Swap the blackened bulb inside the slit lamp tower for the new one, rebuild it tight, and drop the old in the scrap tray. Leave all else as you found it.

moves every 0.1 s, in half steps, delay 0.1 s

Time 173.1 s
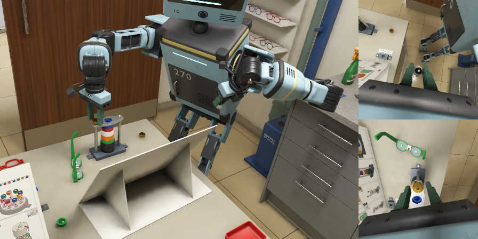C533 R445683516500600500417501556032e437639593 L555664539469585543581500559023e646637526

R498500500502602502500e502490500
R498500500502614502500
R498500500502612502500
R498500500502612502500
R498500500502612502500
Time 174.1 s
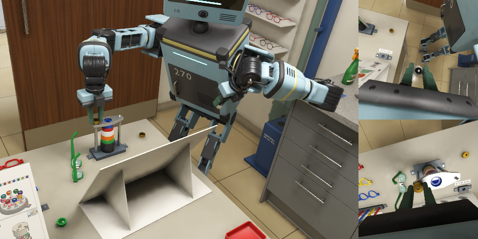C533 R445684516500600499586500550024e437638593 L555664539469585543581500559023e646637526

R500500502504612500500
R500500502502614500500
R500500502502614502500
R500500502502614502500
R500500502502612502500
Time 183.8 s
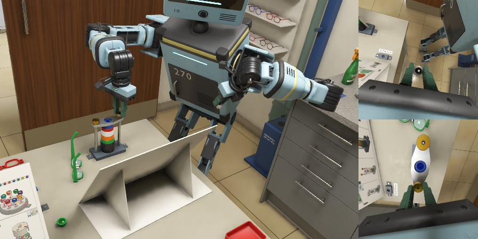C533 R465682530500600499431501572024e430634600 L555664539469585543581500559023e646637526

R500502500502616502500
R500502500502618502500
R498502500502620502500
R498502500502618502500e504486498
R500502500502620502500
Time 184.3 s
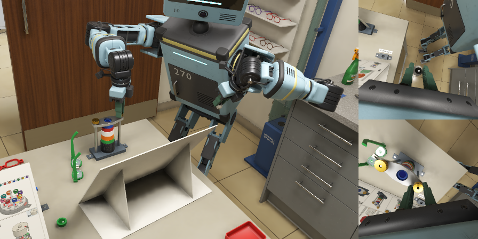C533 R465683530500600499523501597024e431633600 L555664539469585543581500559023e646637526

R500502500502618502500
R500502500502618500500
R500502500502620500500
R500502500502620502500e504484502
R500502500502618502500
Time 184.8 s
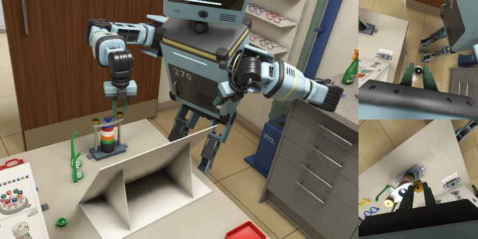C533 R465683530500600500600500510024e431629601 L555664539469585543581500559023e646637526

R500502500502618502500
R500502502502620502500
R500502502502618502500
R500502502502618502500e508480499
R500502502502620502500
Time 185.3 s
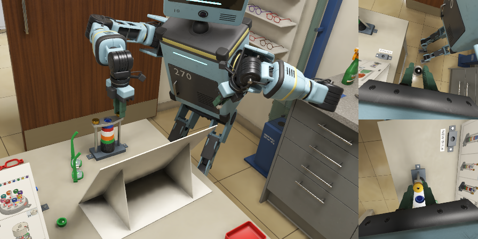C533 R465683530501600500552499415024e432625601 L555664539469585543581500559023e646637526

R502502500502618502500
R502502500504618502500
R502502500504618502500
R502502500502618502500
R502502500502584500500
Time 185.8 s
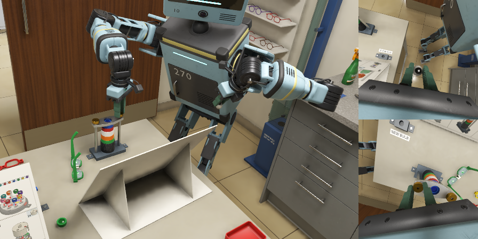C533 R465683530500600499456499410024e434621602 L555664539469585543581500559023e646637526

R502502500502534500500
hold
hold
R500500500500500500500
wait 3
R500502500500454498516
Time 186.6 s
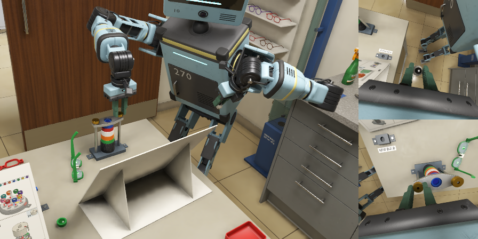C533 R465683530499600500426499433024e434620602 L555664539469585543581500559023e646637526

R500502500500408498500
R500502500500388498500
R500502500500382498500
R500502500500380498500
R500502500500380498500
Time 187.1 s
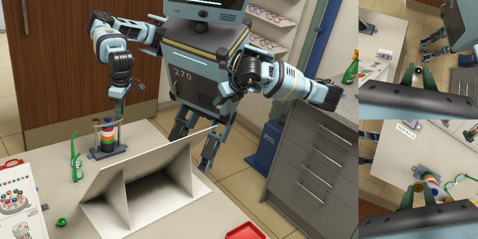C533 R465683530500600500493500400024e433624601 L555664539469585543581500559023e646637526

R500500498500382498500e496512502
R500500500500384498500
R500500500498382498500
R500502500498380498500
R500500500500380498500
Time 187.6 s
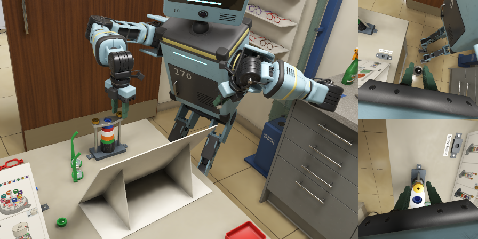C533 R465683530500600500587500451040e431628601 L555664539469585543581500559023e646637526

R500500500500380498500e500508496
R500500500498382498500
R500500500498382498500
R500500500500382500500
R500500500500382500500
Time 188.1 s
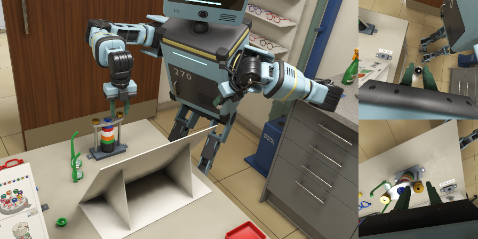C533 R465683530500600500582500557040e431632600 L555664539469585543581500559023e646637526

R500500500500384498500e500506498
R498502500500384498500
R500500500498386498500
R500500500500386498500
R500500500500386498500
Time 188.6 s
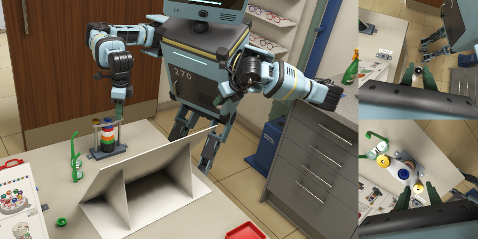C533 R465683530500600500487500599040e430634600 L555664539469585543581500559023e646637526

R500500500500388498500e500500500
R500500500498388500500
R500500500498388500500
R500500500500430498472
R498500500502518500500
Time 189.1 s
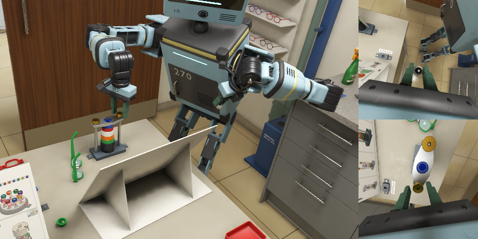C533 R465683530500600499407500536040e430636600 L555664539469585543581500559023e646637526

R500500500502588502500
R498500500500612502500
R498500500500614502500
R498500500502612502500
R498500500502614502500e502486502
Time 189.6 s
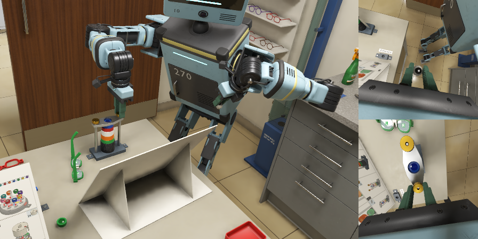C533 R465683530500600500447500585025e430635600 L555664539469585543581500559023e646637526

R498500500502614502500
R498500500502614502500
R498500500502618502500
R498500500502618502500
R498500500502618502500
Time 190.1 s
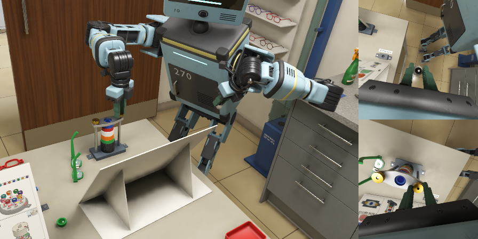C533 R465683530501600499550500586025e430633600 L555664539469585543581500559023e646637526

R498500500502618502500e506484497
R498500500502618502500
R498500500502618502500
R498500500502618502500
R498500500502618502500
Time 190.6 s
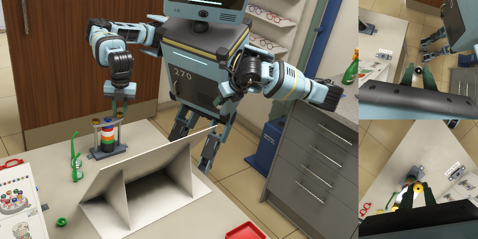C533 R465683530500600500600500493025e431630601 L555664539469585543581500559023e646637526

R498500500502620502500e504482500
R498500500502620502500
R500500500502618502500
R500500500504620502500
R500500500504620502500
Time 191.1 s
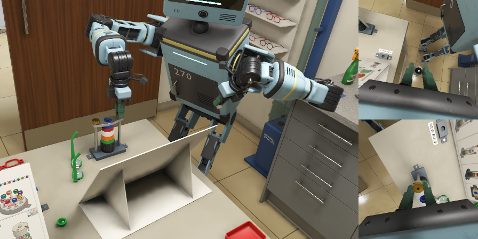C533 R465683530501600499537499407025e432626601 L555664539469585543581500559023e646637526

R500500500504618502500
R500500500504618502500e512476499
R500500500504610502500
R500500500502570500500
hold
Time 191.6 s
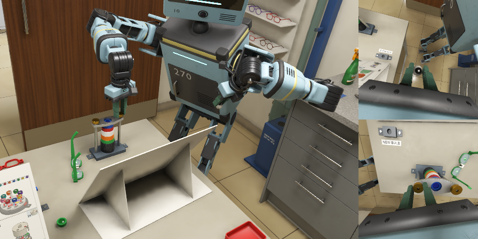C533 R465683530500600500429500429025e434621602 L555664539469585543581500559023e646637526

R500500500502504500500
hold
hold
R500500500500450498515
R500500500500400498500
